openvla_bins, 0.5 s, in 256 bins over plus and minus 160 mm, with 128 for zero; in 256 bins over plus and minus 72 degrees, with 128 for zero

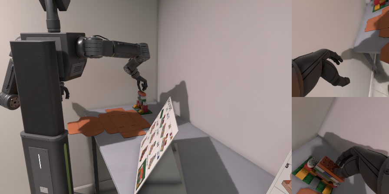R -30 -57 1687, 0 96 27, 93 -10 35, 10, tips 13 27 105, 20 49 105, 5 50 105, -9 34 56, -18 33 50. L -577 12 1578, 0 96 27, -27 26 -93, 49, tips 13 -8 104, 20 -70 106, 5 -70 105, -8 -34 55, -18 -33 50. Base. Camera 570, 0 -96 -27

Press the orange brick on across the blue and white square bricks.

128 134 130 128 128 128 0 128 133 128 128 124 128 128 123 128 128 128 128 128 128 128 128 128 128 128 128 128 155 128 128 128 128 128 128 128 128 128 128 128 128 128 128 128 128 128 128
